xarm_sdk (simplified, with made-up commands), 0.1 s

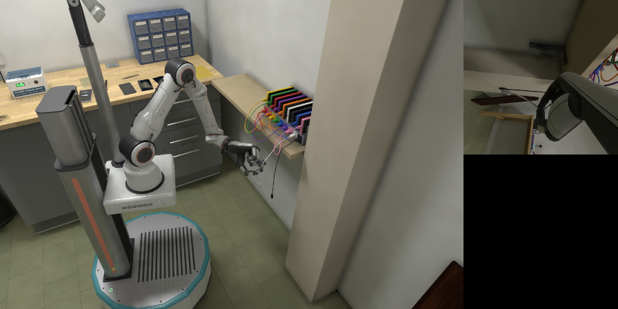R 569 -2 754, 13 -89 -44, 97 2 25, 0, tips 25 57 154, 27 73 157, 9 64 89, -14 61 79, -31 60 72. Base. Camera 271 -1059 1728, 13 78 -61, 98 -18 -1
arm.set_servo_cartesian([569.3, -2.2, 753.5, 150.7, 59.7, 65.3])
arm.set_gripper_position(0)
arm.move_thumb(25.2, 56.7, 154.2)
arm.move_index(26.7, 73.1, 156.5)
arm.move_middle(9.2, 64.0, 89.0)
arm.move_ring(-14.1, 61.0, 79.4)
arm.move_little(-31.0, 59.5, 72.1)
base.move(0.0, 0.0, 0.0)

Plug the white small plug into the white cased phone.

arm.set_servo_cartesian([589.8, -0.6, 735.2, 154.3, 65.3, 73.6])
arm.move_thumb(25.6, 66.5, 149.1)
arm.move_index(28.6, 62.6, 150.7)
arm.move_ring(-14.8, 60.8, 79.4)
arm.move_little(-30.4, 59.3, 72.7)
base.move(0.0, 0.1, 0.0)
